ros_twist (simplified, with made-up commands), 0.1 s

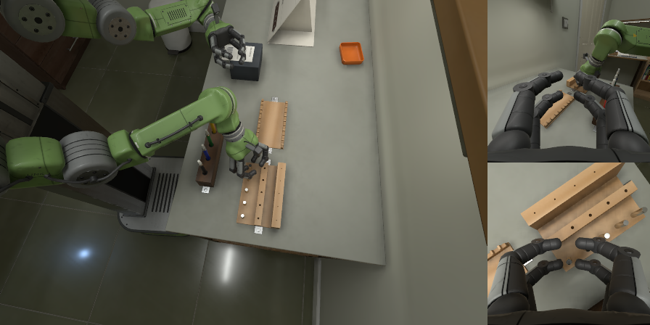R 550 -48 44, 36 -30 -88, -62 -78 1, 18, tips 18 -17 130, 18 17 130, -18 17 131, -18 -17 131. L 477 251 189, 50 -87 0, -87 -50 0, 18, tips 18 17 147, 18 -17 147, -18 -17 147, -18 17 146. Base. Camera 561 -295 716, -7 37 -93, 100 6 -5

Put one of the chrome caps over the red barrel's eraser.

right_twist: {linear: {x: 0.003, y: 0.003, z: -0.045}, angular: {x: 0.00, y: 0.00, z: 0.00}}
right_gripper: {position: 0.018}
right_thumb: {thumb_x: 0.000, thumb_y: 0.000, thumb_z: 0.000}
right_index: {index_x: 0.000, index_y: 0.000, index_z: 0.000}
right_middle: {middle_x: 0.000, middle_y: 0.000, middle_z: 0.000}
right_ring: {ring_x: 0.000, ring_y: 0.000, ring_z: 0.000}
left_twist: {linear: {x: 0.000, y: 0.000, z: 0.000}, angular: {x: 0.00, y: 0.00, z: 0.00}}
left_gripper: {position: 0.017}
left_thumb: {thumb_x: 0.000, thumb_y: 0.000, thumb_z: 0.000}
left_index: {index_x: 0.000, index_y: 0.000, index_z: 0.000}
left_middle: {middle_x: 0.000, middle_y: 0.000, middle_z: 0.000}
left_ring: {ring_x: 0.000, ring_y: 0.000, ring_z: 0.000}
cmd_vel: {linear: {x: 0.000, y: 0.000}, angular: {z: 0.00}}
